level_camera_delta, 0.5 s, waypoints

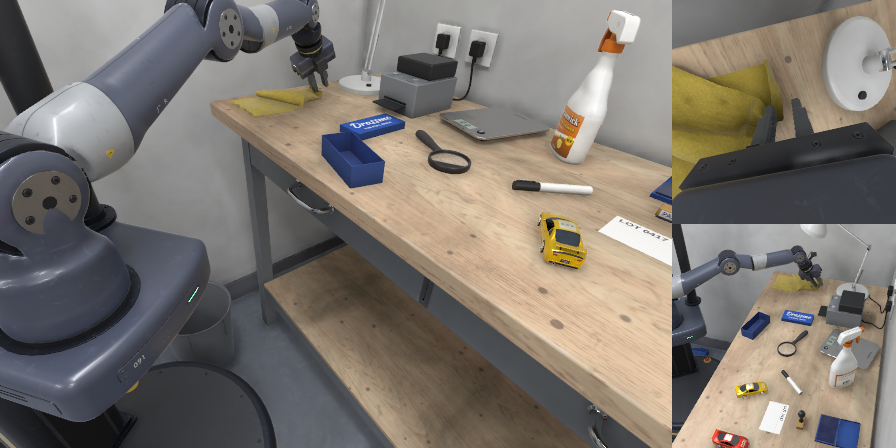R -34 292 1069, 19 86 48, 77 -43 47, 24. Camera 1224, 2 59 81, 100 -4 0

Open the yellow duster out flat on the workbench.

R464467483497530510500
